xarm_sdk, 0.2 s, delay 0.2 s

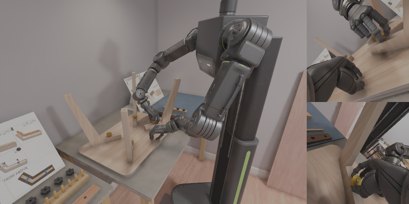R 333 -205 68, -1 0 -100, -87 49 0, 16, tips 9 24 104, 26 49 104, 3 56 105, -8 35 47, -18 35 43. L 337 -78 33, 33 -10 -94, -90 28 -35, 11, tips 13 -28 103, 17 -52 106, 3 -52 105, -11 -52 102, -23 -54 92. Base. Camera 394 726 605, -6 -92 -39, -100 7 -1
right.set_servo_cartesian([333.2, -204.6, 68.4, 179.7, -0.2, -119.4])
right.set_gripper_position(170)
right.move_thumb(9.1, 24.0, 103.8)
right.move_index(26.2, 49.4, 103.9)
right.move_middle(3.3, 56.0, 104.6)
right.move_ring(-8.2, 34.8, 47.4)
right.move_little(-18.2, 34.6, 42.7)
left.set_servo_cartesian([336.6, -77.6, 32.5, -159.8, -0.1, -107.2])
left.set_gripper_position(117)
left.move_thumb(12.9, -28.3, 102.8)
left.move_index(17.4, -52.3, 105.5)
left.move_middle(3.0, -51.7, 105.1)
left.move_ring(-10.8, -52.4, 102.5)
left.move_little(-22.8, -54.0, 92.0)
base.move(0.0, 0.0, 0.0)

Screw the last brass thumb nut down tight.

right.set_servo_cartesian([332.7, -203.4, 69.1, 180.0, -0.1, -134.6])
right.set_gripper_position(38)
right.move_thumb(20.8, 66.1, 77.7)
right.move_index(16.9, 31.0, 95.4)
right.move_middle(4.2, 35.1, 93.6)
right.move_ring(-9.1, 36.2, 46.2)
right.move_little(-17.9, 34.5, 42.8)
left.set_servo_cartesian([334.6, -75.7, 23.5, -160.1, 0.2, -107.2])
left.set_gripper_position(425)
left.move_thumb(15.6, 0.5, 104.7)
left.move_index(17.4, -51.9, 105.8)
left.move_middle(3.1, -51.9, 105.9)
left.move_little(-22.8, -53.9, 92.0)
base.move(-0.1, 0.0, 0.0)
